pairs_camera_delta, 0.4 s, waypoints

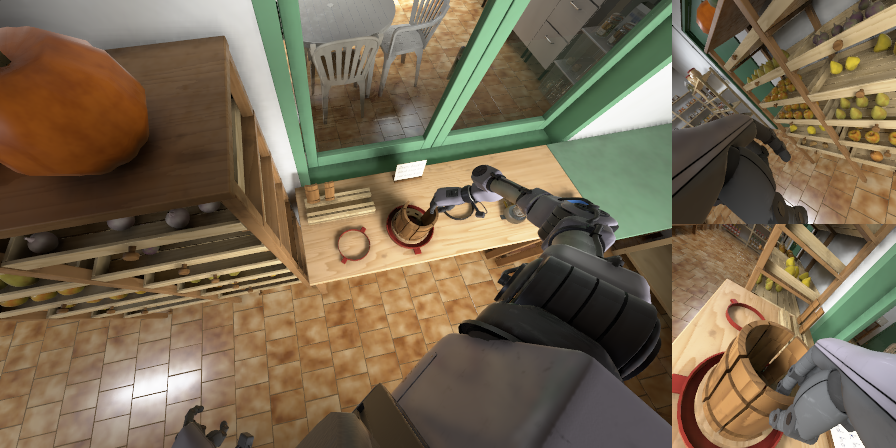R 409 -55 942, -4 36 93, -98 -19 3, 1, tips 15 34 124, 21 55 126, 5 45 63, -12 43 56, -28 40 51. L -308 478 553, -16 31 94, 90 43 1, 34, tips 15 -12 124, 23 -80 125, 5 -43 74, -11 -40 66, -27 -38 60. Base. Head -41 68. Camera 1011, 0 -37 -93

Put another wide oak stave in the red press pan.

R: position x=+0 y=-4 z=-11 rotation rx=+0.0 ry=+0.2 rz=+0.4 grip=+3 thumb thumb_x=+0 thumb_y=-4 thumb_z=+0 index index_x=+1 index_y=+4 index_z=+0 middle middle_x=+0 middle_y=+0 middle_z=+0 ring ring_x=+0 ring_y=+0 ring_z=+0 little little_x=+0 little_y=+0 little_z=+0 | L: position x=+0 y=+1 z=+0 grip=+1 thumb thumb_x=+0 thumb_y=+0 thumb_z=+0 index index_x=+0 index_y=+0 index_z=+0 middle middle_x=+0 middle_y=+0 middle_z=-1 ring ring_x=+0 ring_y=+0 ring_z=+0 little little_x=+0 little_y=+0 little_z=+0 | base forward=+0 left=+0 turn_left=+0.0 | head pan=+0.2 tilt=+0.0
